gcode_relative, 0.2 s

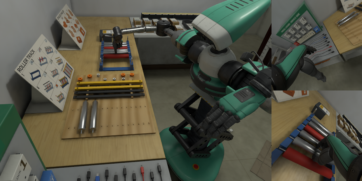R 378 -671 55, 0 0 -100, -34 -94 0, 14, tips 14 27 124, 15 68 125, 6 45 63, -10 43 56, -22 42 50. L 419 344 302, 0 1 -100, -99 17 0, 96, tips 15 12 123, 21 -106 124, 4 -106 125, -13 -107 122, -28 -104 102. Base. Camera 827 560 710, -36 -70 -62, -90 43 4

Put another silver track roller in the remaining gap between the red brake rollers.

T1 G91 G1 X0.0 Y0.0 Z0.0 A0.0 B0.0 C0.0 S14.5
T1 M100 (thumb) -0.5 -12.7 3.0
T1 M100 (index) -1.9 12.7 3.1
